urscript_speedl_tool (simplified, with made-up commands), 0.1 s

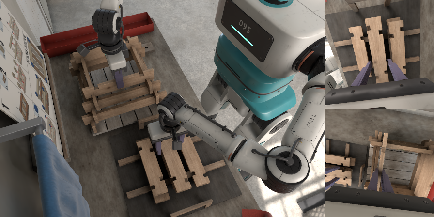R -147 719 573, 0 100 0, -36 0 93, 11. L 26 835 379, -1 100 0, -95 -1 -32, 62. Base. Camera 1709, 1 84 54, 100 -1 0

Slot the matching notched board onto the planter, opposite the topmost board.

right: speedl(in_tool([0.002, 0.003, 0.006, 0.00, 0.00, 0.00]), a=5)
right: rq_move(254)
left: speedl(in_tool([0.000, 0.000, 0.000, 0.00, 0.00, 0.00]), a=5)
left: rq_move(131)
set_base([0.000, 0.000, 0.00])
